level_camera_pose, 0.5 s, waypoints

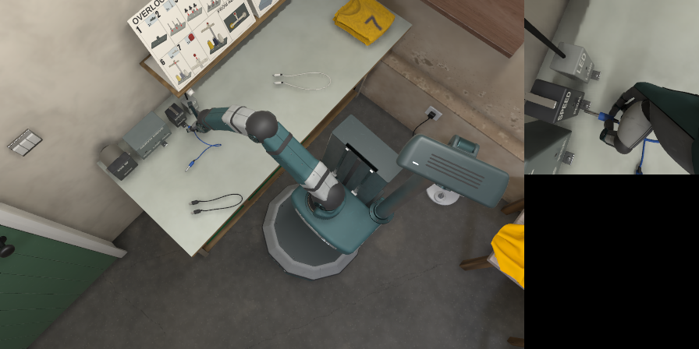R -333 1535 694, -76 64 -9, 54 71 45, 2, tips 18 33 107, 19 57 108, 6 45 63. Base. Camera 1583, -2 95 31, 100 2 0
R417884423424564491554571545002t500500500i500500500m500500500 B500500500

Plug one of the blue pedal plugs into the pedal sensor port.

R416885425424564491554571544000t499503499i500495498
